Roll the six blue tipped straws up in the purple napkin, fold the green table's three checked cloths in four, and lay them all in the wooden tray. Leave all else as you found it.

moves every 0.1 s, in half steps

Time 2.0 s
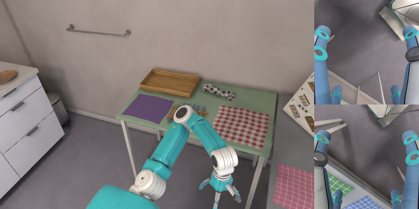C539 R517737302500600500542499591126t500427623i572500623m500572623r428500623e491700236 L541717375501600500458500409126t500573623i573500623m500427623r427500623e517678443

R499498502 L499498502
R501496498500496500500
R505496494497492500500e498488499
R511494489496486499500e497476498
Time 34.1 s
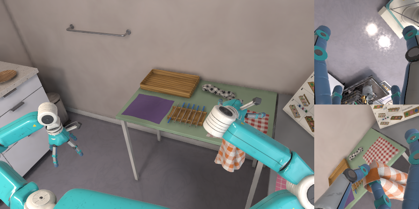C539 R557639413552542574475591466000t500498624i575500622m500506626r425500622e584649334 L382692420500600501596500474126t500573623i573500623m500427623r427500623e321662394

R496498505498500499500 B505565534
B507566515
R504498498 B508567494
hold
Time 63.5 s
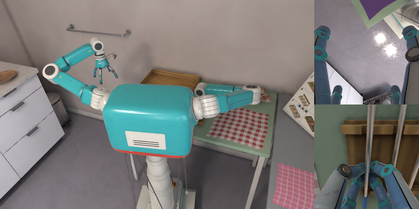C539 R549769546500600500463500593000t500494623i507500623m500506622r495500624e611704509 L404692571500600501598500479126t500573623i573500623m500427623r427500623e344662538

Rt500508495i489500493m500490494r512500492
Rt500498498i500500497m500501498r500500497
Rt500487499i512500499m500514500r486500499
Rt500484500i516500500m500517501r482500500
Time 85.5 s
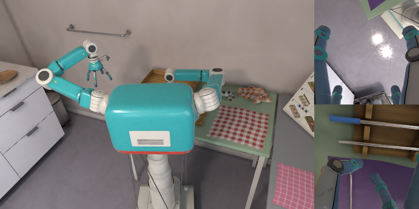C539 R505756576500600501411501454020t500483623i596500609m500517623r404500609e574700553 L396692564500600501600500490126t500573623i573500623m500427623r427500623e339662525

R545498464498534499500
R547498466500532500500
R547496466500532500500
R547496466500534500500
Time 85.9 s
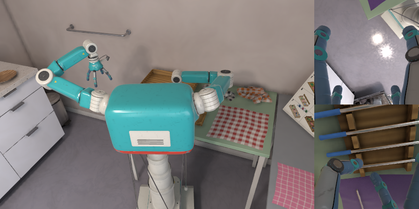C539 R516756567500600501402500482020t500483623i596500609m500517623r404500609e585701548 L396692564500600501600500490126t500573623i573500623m500427623r427500623e339662525

R547498466500534500500
R547498466498532499500
R548498464498532499500
R547498466500534500500
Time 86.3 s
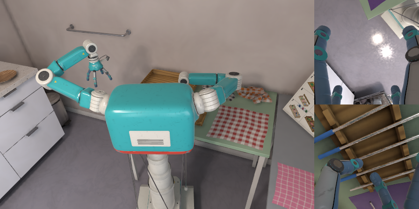C539 R527756560501600500400501507020t500483623i596500609m500517623r404500609e595701541 L396692564500600501600500490126t500573623i573500623m500427623r427500623e339662525

R547498466500534500500
R547498466500532500500
R546498467500532500500
R540504471500528500500
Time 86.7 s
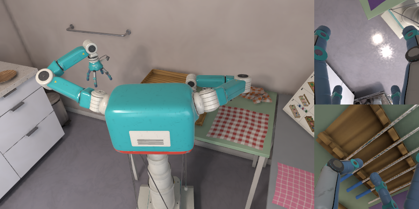C539 R537756552500600500405500532020t500483623i596500609m500517623r404500609e605700531 L396692564500600501600500490126t500573623i573500623m500427623r427500623e339662525

R531512476498522499500
R518520486498514499500
R506526495
R502518497
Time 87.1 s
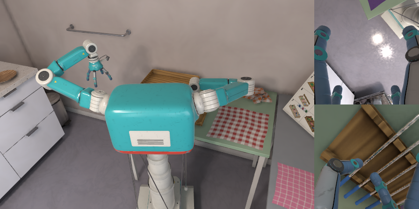C539 R540761550501600499408501540020t500483623i596500609m500517623r404500609e609702527 L396692564500600501600500490126t500573623i573500623m500427623r427500623e339662525

R500504497
hold
hold
R498504499502500501500
R497512498
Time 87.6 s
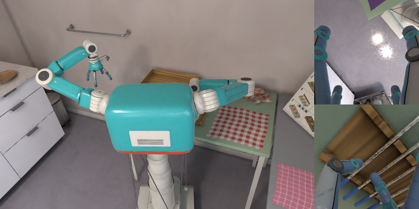C539 R540762550500600500408500539020t500483623i596500609m500517623r404500609e609702526 L396692564500600501600500490126t500573623i573500623m500427623r427500623e339662525

R495518496
R497520498
R500518497
R501516498
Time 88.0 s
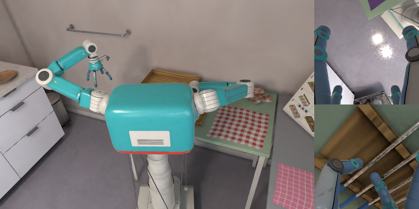C539 R540767549500600500408500539020t500483623i596500609m500517623r404500609e608705526 L396692564500600501600500490126t500573623i573500623m500427623r427500623e339662525

hold
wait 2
Rt500503500m500498500
Rm500497499
Rt500503500m500496499
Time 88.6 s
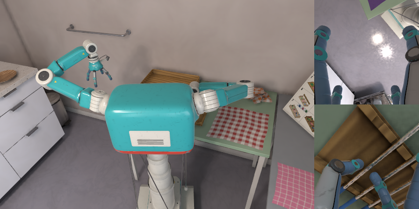C539 R540768549500600500408500539017t500485623i596500609m500515623r404500609e608706526 L396692564500600501600500490126t500573623i573500623m500427623r427500623e339662525

Rt500503500m500496499
Rt500504500
Rm500497499
Rt500504499m500496499
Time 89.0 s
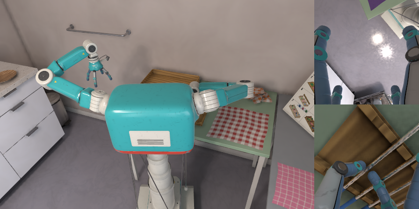C539 R540768549500600500408500539009t500489623i596500609m500512622r404500609e608706526 L396692564500600501600500490126t500573623i573500623m500427623r427500623e339662525

Rt500505498
Rt500505498m500496498
Rt500505498m500496498
Rt500504499
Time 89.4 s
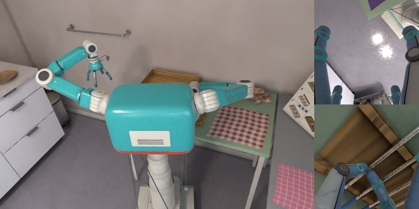C539 R540768549500600500408500540001t500493622i596500609m500508621r404500609e608706526 L396692564500600501600500490126t500573623i573500623m500427623r427500623e339662525

Rt500504499m500496498
hold
R498490499t500505498
R498482499
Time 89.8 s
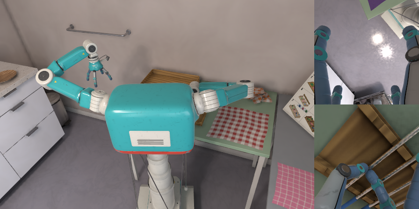C539 R540767549500600500408500539000t500495622i596500609m500506620r404500609e608706526 L396692564500600501600500490126t500573623i573500623m500427623r427500623e339662525

R500480500
R500480500
R500486500
hold
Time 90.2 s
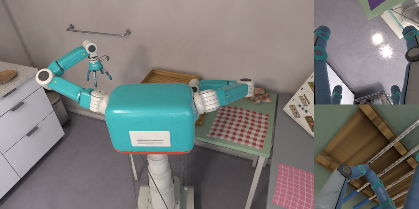C539 R539764550500600500408500539000t500496622i596500609m500506620r404500609e608704526 L396692564500600501600500490126t500573623i573500623m500427623r427500623e339662525

hold
R500498500500498500500t500498500m500505503
R498498499500494500500t500488501m500510503
R498498499500492500500m500510503
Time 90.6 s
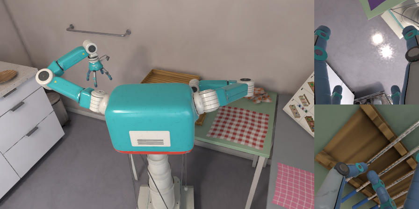C539 R539764550500600500407500537009t500489622i596500609m500512622r404500609e608704526 L396692564500600501600500490126t500573623i573500623m500427623r427500623e339662525

R498500499500490500500t500491501
R498500499500488500500m500503501
R498500499500488500500
R499500502500490500500
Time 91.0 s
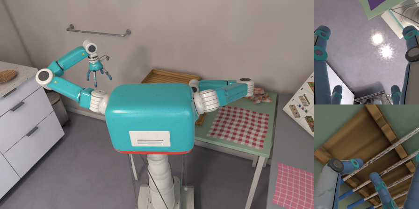C539 R539764550500600500404500529020t500483623i596500609m500516623r404500609e608704527 L396692564500600501600500490126t500573623i573500623m500427623r427500623e339662525

R500498500500494500500
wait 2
R498498499
hold
R500500500
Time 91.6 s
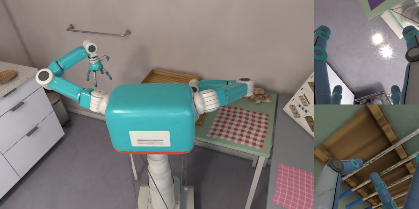C539 R539764550500600500404500527020t500483623i596500609m500516623r404500609e608704527 L396692564500600501600500490126t500573623i573500623m500427623r427500623e339662525

R500506500
R498512499
R498516499
R501514498
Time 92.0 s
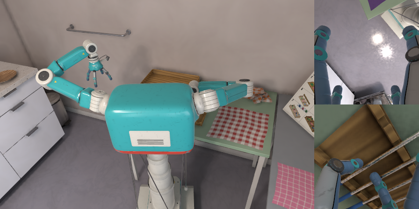C539 R539766550500600500404500527020t500483623i596500609m500516623r404500609e607705527 L396692564500600501600500490126t500573623i573500623m500427623r427500623e339662525

R501508498
hold
R498498499
hold
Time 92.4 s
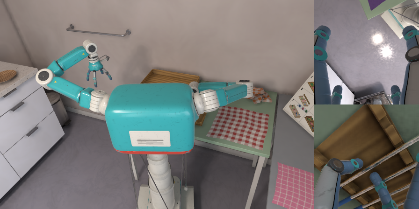C539 R539768550500600500404500527020t500483623i596500609m500516623r404500609e607706527 L396692564500600501600500490126t500573623i573500623m500427623r427500623e339662525

Rt500503500m500496500
Rt500505500m500495500
Rm500494500
Rt500505500m500494500
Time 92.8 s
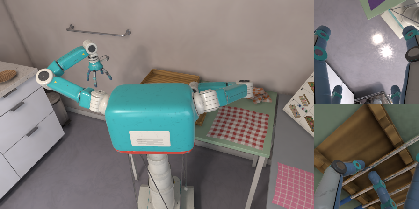C539 R539768550500600500404500527011t500487623i596500609m500512624r404500609e607706527 L396692564500600501600500490126t500573623i573500623m500427623r427500623e339662525

Rt500505500m500494500
Rt500505500m500494500
Rt500499500m500494500
Rt500503498m500495497
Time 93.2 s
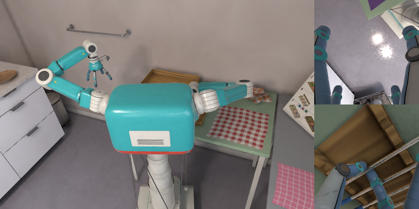C539 R539768550500600500404500527003t500490624i596500609m500507625r404500609e607706527 L396692564500600501600500490126t500573623i573500623m500427623r427500623e339662525

Rt500507496i496500503m500491494r502500502
Rt500509495i495500504m500491493r505500505
Ri495500504r507500506
Rt500508496i495500504m500491495
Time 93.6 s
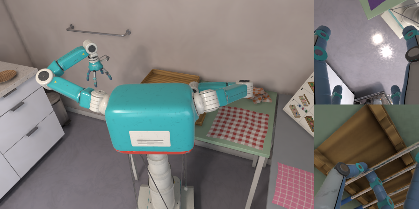C539 R539768550500600500404500527000t500492622i593500611m500505622r408500612e607706527 L396692564500600501600500490126t500573623i573500623m500427623r427500623e339662525

Ri495500504m500493496r505500504
Rt500503499i494500504m500494497r505500503
Rt500501502i507500494m500501502r492500493
Rm500501503
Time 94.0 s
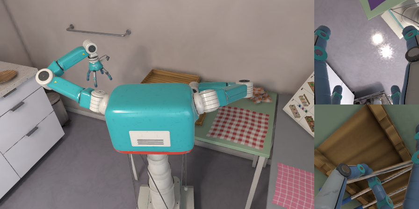C539 R539768550500600500404500527000t500495622i588500615m500502621r412500616e607706527 L396692564500600501600500490126t500573623i573500623m500427623r427500623e339662525

Rt500501501m500502502r491500493
R501498498t500504498i502500498m500494497r498500498
Rt500508495i497500503m500488493r505500504
R502498497500502500500i495500504
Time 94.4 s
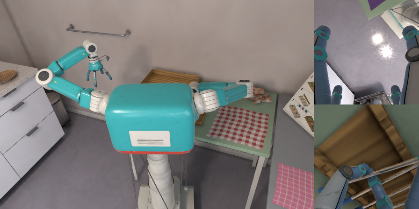C539 R539768550500600500404500527000t500496623i594500610m500503623r406500610e607706526 L396692564500600501600500490126t500573623i573500623m500427623r427500623e339662525

R502498497i495500504r505500504
R504498498500502500500i495500504r505500504
R504498498500504500500i494500504r506500504
R502498497r506500504
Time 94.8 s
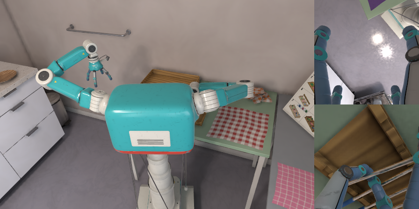C539 R540768550500600500404500529000t500496622i589500614m500502622r411500615e608706526 L396692564500600501600500490126t500573623i573500623m500427623r427500623e339662525

R502500497502502501500i494500504r506500504
Ri494500503r506500503
R501502498i494500503r506500503
R501504498i494500503
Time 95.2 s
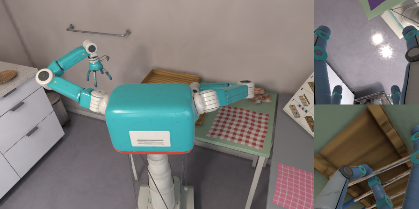C539 R540769549500600501405499530000t500496622i581500619m500502622r420500620e608706525 L396692564500600501600500490126t500573623i573500623m500427623r427500623e339662525

Ri496500502r505500502
R498500499i496500502
hold
hold
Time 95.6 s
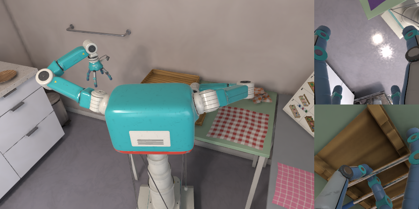C539 R540770549500600501405499530000t500496622i576500621m500502623r424500621e608707525 L396692564500600501600500490126t500573623i573500623m500427623r427500623e339662525

R501498498t500506497
Rt500502498i504500498m500495496r496500498
Rt500494500i511500494m500505499r487500493
Rt500488501i515500491m500513501r483500490
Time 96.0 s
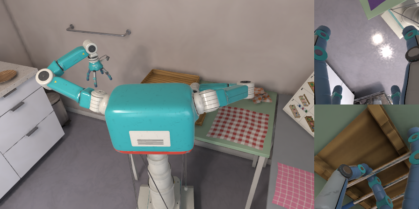C539 R540770549500600501405499530000t500495623i578500621m500503622r423500621e608707525 L396692564500600501600500490126t500573623i573500623m500427623r427500623e339662525

Rt500489501i512500492m500513501r485500490
Ri509500493r490500492
Rt500495501i506500495
Rt500496500i504500497r497500498
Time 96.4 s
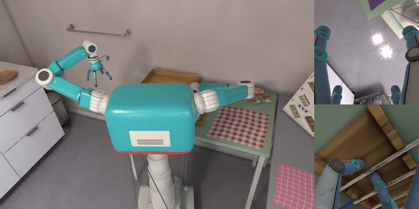C539 R540770549500600501405500530016t500485623i592500611m500515623r406500610e608707525 L396692564500600501600500490126t500573623i573500623m500427623r427500623e339662525

Ri502500499
hold
Rt500500501i501500499
Rt500502499m500497499
Rt500505498i497500502m500492497r502500502
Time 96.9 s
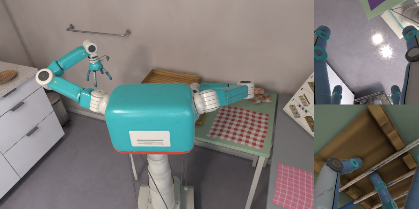C539 R540770549500600501405500530020t500482623i596500609m500515623r403500608e608706525 L396692564500600501600500490126t500573623i573500623m500427623r427500623e339662525

R500496500t500501500i501500500m500501500r501500500
R499482502
R499464502m500505502r499500499
R501456506r498500498
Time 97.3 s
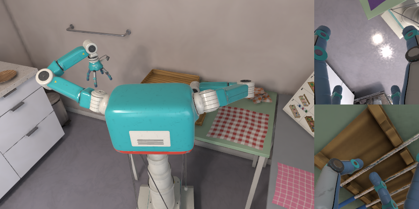C539 R540766549500600501405499530018t500484623i596500608m500515622r407500611e609705525 L396692564500600501600500490126t500573623i573500623m500427623r427500623e339662525

R502456507r498500498
R502470504r497500497
Rr498500498
Rr498500498
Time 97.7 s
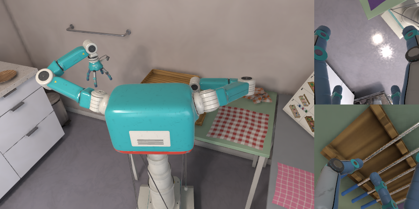C539 R541760551500600501405500530019t500483623i596500608m500516623r408500612e609701526 L396692564500600501600500490126t500573623i573500623m500427623r427500623e339662525

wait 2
Rt500493503i497500503m500507503r500500499
Rt500480505i490500508m500523505r504500503
Rt500461504i482500512m500533504r512500507
Rt500457499i481500511m500547497r515500508
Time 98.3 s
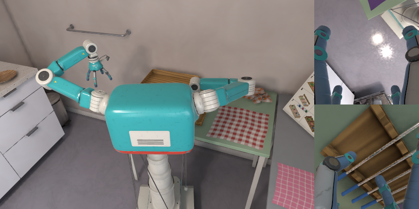C539 R541760551500600501405500530060t500462628i587500616m500535628r415500618e609701526 L396692564500600501600500490126t500573623i573500623m500427623r427500623e339662525

Rt500471497i485500507r512500505
Rt500482496m500523495
Rt500490497m500510497
Ri499500501r499500499
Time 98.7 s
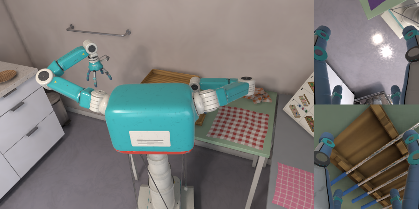C539 R540760551500600501405500530126t500429625i573500622m500571624r428500623e609701526 L396692564500600501600500490126t500573623i573500623m500427623r427500623e339662525

R500498500500502500500t500501499i495500501m500498500r503500500
R500498500500504500500t500511499i487500500m500489499r511500500
R498498499500506500500i488500500m500489500r512500500
R498498499500510500500t500510499i489500499m500490499r511500499
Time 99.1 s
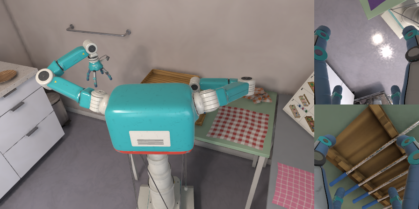C539 R540760551500600500406500533112t500437623i562500623m500562624r437500624e609701526 L396692564500600501600500490126t500573623i573500623m500427623r427500623e339662525

R500498500500512500500t500507500i489500500m500489500r511500500
R501498498500514500500t500506500i488500500m500489500r512500500
R501500498500516500500t500505500i488500500m500488500r512500500
R501500498500518500500t500506500i488500500m500489500r512500500
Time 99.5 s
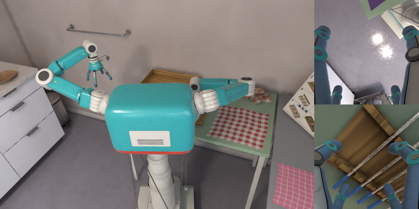C539 R540761551500600500410499543091t500445623i548500623m500550623r451500623e609702526 L396692564500600501600500490126t500573623i573500623m500427623r427500623e339662525

R498498499500518500500t500507500i488500500m500488500r512500500
R498498499500518500500t500509500i488500500m500488500r512500500
R500500500500518500500t500509500i488500500m500488500r512500500
R501500498500518500500t500509500i488500500m500488500r512500500
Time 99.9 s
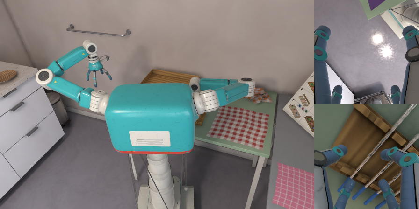C539 R540761551500600500416500555067t500455623i535500623m500536623r465500623e609703526 L396692564500600501600500490126t500573623i573500623m500427623r427500623e339662525

R500498497500516500500t500512500i488500500m500487500r512500500
R498498499500516500500t500512500i495500500m500492500r505500500
R500498500500518500500t500512500i495500500m500494500r506500500
R500500500500518500500t500512500i496500500m500496500
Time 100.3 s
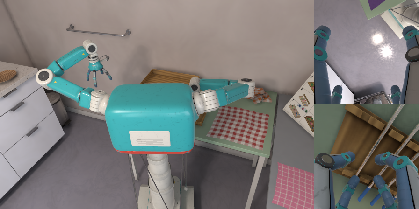C539 R540761551500600500424500566042t500470623i525500623m500525624r475500623e609704525 L396692564500600501600500490126t500573623i573500623m500427623r427500623e339662525

R501500498500518500500t500503499i493500498m500493498r508500498
R500498497500518500500t500502500i498500500m500498500r502500500
R500498497500516497500t500503499i497500499m500497499r503500499
R498500499498516499500t500507498i494500497m500493497r506500497
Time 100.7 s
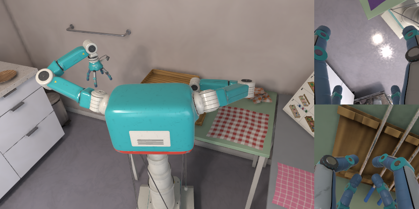C539 R540761551500600500433500574032t500475623i521500623m500521623r479500623e608705525 L396692564500600501600500490126t500573623i573500623m500427623r427500623e339662525

R500500500500518500500t500501500i501500500m500501500r499500500
R501498498500518500500t500500501
R501498498500518500500i504500502m500505502
R500500500500518500500
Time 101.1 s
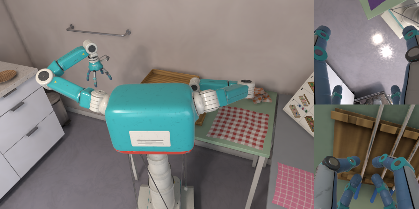C539 R541762551500600499443501582029t500478623i520500622m500520622r480500622e608705525 L396692564500600501600500490126t500573623i573500623m500427623r427500623e339662525

R500500500500516500500
R498498499501516498500
R498498499501518498500
R500498500500516500500
